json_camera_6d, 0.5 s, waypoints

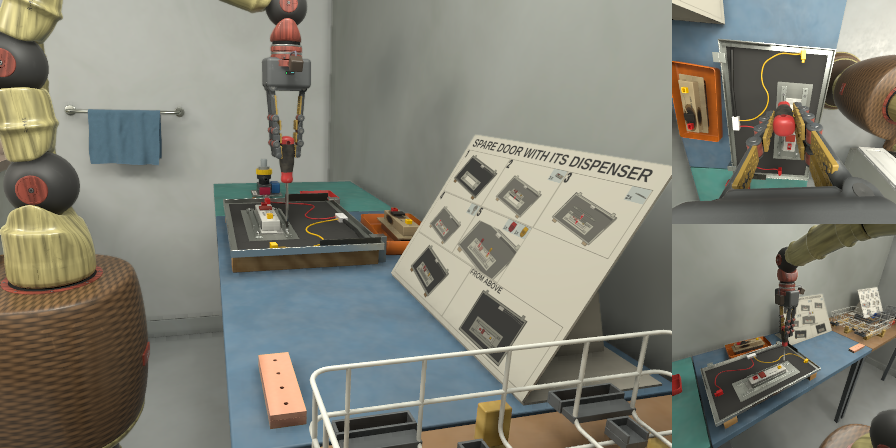R -104 -161 1052, -2 97 25, -93 7 -35, 30. Camera 301, 2 -97 -25
{"arm": {"position": [-0.104, -0.161, 1.052], "rotation": [0.359, 0.241, -0.902, -0.933, 0.071, -0.352], "gripper": 0.030}}

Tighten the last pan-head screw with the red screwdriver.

{"arm": {"position": [-0.104, -0.154, 1.054], "rotation": [0.469, 0.230, -0.852, -0.883, 0.096, -0.460], "gripper": 0.000}}
